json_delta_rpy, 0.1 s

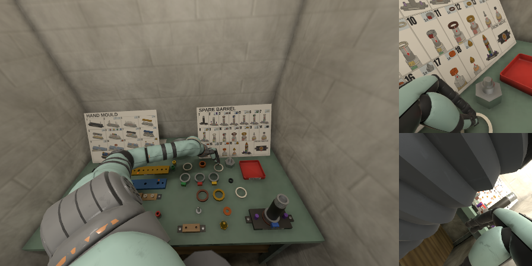R 154 -175 13, 24 27 -93, 51 78 36, 81, tips 13 -10 103, 18 89 104, 3 90 105. L 477 347 51, 10 -54 -84, -91 -38 14, 0, tips 13 -34 105, 14 -42 105, 5 -37 58. Base. Head 45 36. Camera 90 63 638, 53 57 -63, 70 -71 -5

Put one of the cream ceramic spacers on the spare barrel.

{"left": {"position": {"x": -1.0, "y": 3.6, "z": -3.4}, "rotation": {"roll": -1.7, "pitch": -0.9, "yaw": -2.9}}}
